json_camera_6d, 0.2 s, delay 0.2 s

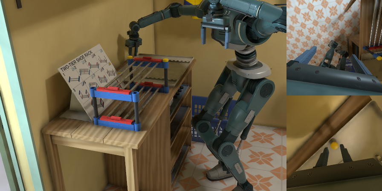R -72 -280 2327, -6 84 53, 77 -30 57, 37. L 321 -232 1494, 6 90 42, -72 -26 65, 110. Base. Camera 784, -5 -91 -42
{"right": {"position": [-0.072, -0.280, 2.327], "rotation": [-0.637, -0.446, 0.629, 0.768, -0.300, 0.565], "gripper": 0.037}, "left": {"position": [0.321, -0.232, 1.494], "rotation": [-0.692, 0.341, -0.636, -0.720, -0.256, 0.645], "gripper": 0.110}, "base": [0.000, 0.000, 0.000]}

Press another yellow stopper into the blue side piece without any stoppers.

{"right": {"position": [-0.070, -0.260, 2.336], "rotation": [-0.637, -0.447, 0.628, 0.768, -0.300, 0.565], "gripper": 0.037}, "left": {"position": [0.321, -0.232, 1.494], "rotation": [-0.692, 0.341, -0.636, -0.720, -0.256, 0.645], "gripper": 0.110}, "base": [0.000, 0.000, 0.000]}
